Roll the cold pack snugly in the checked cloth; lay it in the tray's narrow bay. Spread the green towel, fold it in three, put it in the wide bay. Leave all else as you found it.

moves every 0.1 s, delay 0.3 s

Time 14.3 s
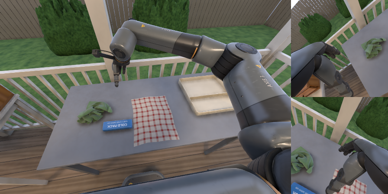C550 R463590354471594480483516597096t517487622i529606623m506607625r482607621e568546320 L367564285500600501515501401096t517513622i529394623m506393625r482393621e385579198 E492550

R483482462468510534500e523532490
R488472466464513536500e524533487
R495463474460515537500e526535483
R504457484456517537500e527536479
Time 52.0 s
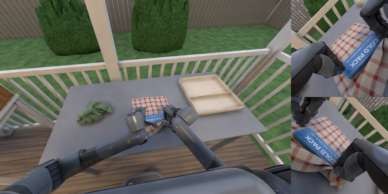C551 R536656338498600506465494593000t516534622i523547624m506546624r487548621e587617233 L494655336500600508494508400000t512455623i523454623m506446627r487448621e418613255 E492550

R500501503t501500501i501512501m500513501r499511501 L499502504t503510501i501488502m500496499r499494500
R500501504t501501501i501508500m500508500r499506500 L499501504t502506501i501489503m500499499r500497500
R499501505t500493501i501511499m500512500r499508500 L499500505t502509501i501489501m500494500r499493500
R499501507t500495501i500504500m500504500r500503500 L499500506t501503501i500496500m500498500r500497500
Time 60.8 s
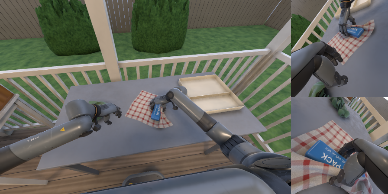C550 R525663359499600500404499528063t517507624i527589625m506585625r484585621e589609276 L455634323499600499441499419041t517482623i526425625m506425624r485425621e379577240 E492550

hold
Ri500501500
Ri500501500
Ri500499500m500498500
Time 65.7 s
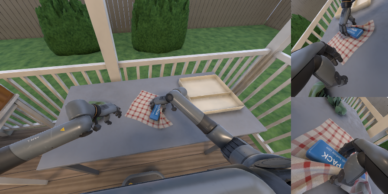C550 R525663358500600500407500538060t516510624i527587625m506587624r484586621e589610274 L455634323499600499441499419041t517482623i526425625m506425624r485425621e379577240 E492550

R497500494500519500500
R497500493500518499500
R496500492499518499500
R495500490499518500500
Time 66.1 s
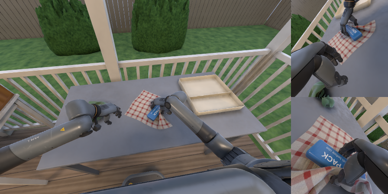C550 R524663356499600500423499564060t516510624i527587625m506587624r484586621e587615264 L455634323499600499441499419041t517482623i526425625m506425624r485425621e379577240 E492550

R493500488500518500500
R492500487500518500500
R491500486500518500500
R490500485500518499500
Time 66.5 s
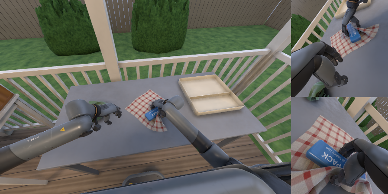C550 R522663353499600500440500580060t516510624i527587625m506587624r484586621e582618258 L455634323499600499441499419041t517482623i526425625m506425624r485425621e379577240 E492550

R490500484499518499500
R490500485499518500500e481504483
R491500487500517500500e491502489
R493500488500514499500e498500495 L500500500
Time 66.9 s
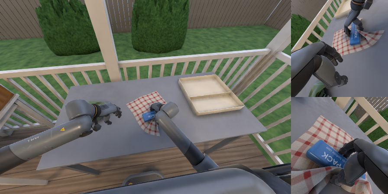C550 R518663347500600500464500593060t516510624i527587625m506587624r484586621e574622248 L455634323499600499441499419041t517482623i526425625m506425624r485425621e379577240 E492550

R496500493500508500500e500500499
hold
hold
hold
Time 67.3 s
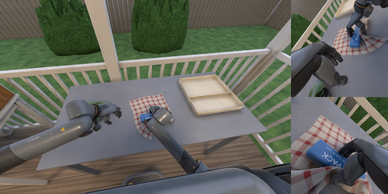C550 R515663341500600500486500599060t516510624i527587625m506587624r484586621e569624243 L455634323500600499441499419041t517482623i526425625m506425624r485425621e379577240 E492550

hold
hold
hold
hold
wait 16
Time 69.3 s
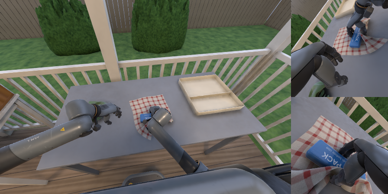C550 R515663341499600501487499599060t517510624i527587625m506587624r484586621e569624243 L455634323499600499441499419041t517482623i526425625m506425624r485425621e379577240 E492550

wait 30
R500499500500496500500
R500498500500493500500
R500498500500491500500
R500499500500492500500
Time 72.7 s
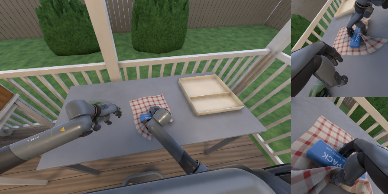C550 R515663341499600501486499599060t517510624i527587625m506587624r484586621e569624243 L455634323499600499441499419041t517482623i526425625m506425624r485425621e379577240 E492550

R500499500500495500500t500510500i500496500m500497500r500501500
Rt500497500i500503500m500504500r499506500
Rt500488500i501508500m500509500r499508500
Rt500487500i501508500m500509500r499508500
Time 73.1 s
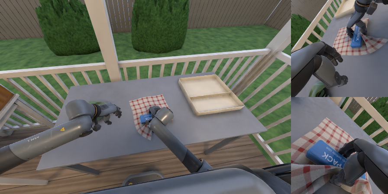C550 R515663341500600500474500597060t517510624i527587625m506587624r484587621e573623244 L455634323499600499441499419041t517482623i526425625m506425624r485425621e379577240 E492550

hold
Rt500497500m500502500
hold
hold
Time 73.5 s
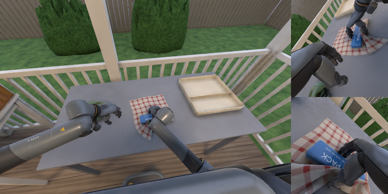C550 R515663341500600500474499597082t517497624i528596625m506596625r483596621e573623245 L455634323499600499441499419041t517482623i526425625m506425624r485425621e379577240 E492550

hold
R500499500 L500500500500501500500
R500493500 L503502498500502500500
R500484500t500501500i500499500m500499500r500499500 L506504496500503500500
R502472499500498500500t500503500i500498500 L511507493500505500500
R507465498500496500500t500501500i500499500m500498500r500498500 L515508491500506500500
R518472497500491500500t500499500m500499500r500497500 L517508491500505500500
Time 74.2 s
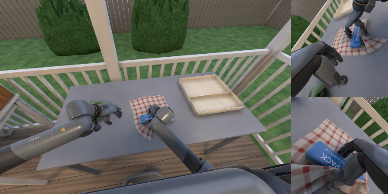C550 R515661341500600500474500597082t517497624i528596625m506596625r483596621e573623245 L456635323499600499439499421041t517482623i526425625m506425624r485425621e379577240 E492550

R529483495499486500500t500504500i500497500m500498500r501494500 L516507491500504500500
R535491494499483500500t500501500i500499500m500498500r500498500 L514506492500503500500
R535494494500482500500t500505500i500496500m500495500r500495500 L512504493
R535496494500482500500t500502500i500496500m500495500r500495500 L511504493500502500500
